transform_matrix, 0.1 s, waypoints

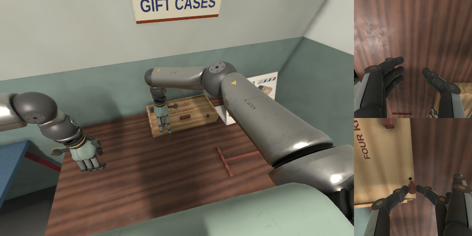R 614 -29 926, -7 1 -100, -99 -9 7, 12, tips 0 -17 145, 23 89 140, 0 12 146, -23 81 144. L 409 264 1010, 0 -1 -100, 100 0 0, 39, tips 0 30 145, 23 -28 147, 0 -27 147, -23 -28 146. Base. Head -12 50. Camera 132 -14 1536, 63 -14 -77, -21 -98 0
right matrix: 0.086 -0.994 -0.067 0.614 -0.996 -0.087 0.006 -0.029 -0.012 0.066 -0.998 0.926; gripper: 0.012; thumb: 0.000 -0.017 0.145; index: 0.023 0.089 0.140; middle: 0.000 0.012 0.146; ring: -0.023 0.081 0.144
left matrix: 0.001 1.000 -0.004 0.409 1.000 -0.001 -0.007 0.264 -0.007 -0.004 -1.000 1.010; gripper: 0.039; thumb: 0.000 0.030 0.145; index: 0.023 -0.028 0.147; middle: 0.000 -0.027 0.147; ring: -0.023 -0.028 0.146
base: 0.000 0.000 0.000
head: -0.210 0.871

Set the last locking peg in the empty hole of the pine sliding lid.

right matrix: 0.086 -0.995 -0.056 0.614 -0.996 -0.087 0.001 -0.029 -0.006 0.056 -0.998 0.924; gripper: 0.000; thumb: 0.000 -0.004 0.139; index: 0.023 0.088 0.141; middle: 0.000 -0.007 0.137
left matrix: -0.002 1.000 -0.013 0.408 1.000 0.002 -0.007 0.264 -0.007 -0.013 -1.000 1.010; gripper: 0.040; ring: -0.023 -0.027 0.146
base: 0.000 0.000 0.001
head: -0.201 0.862
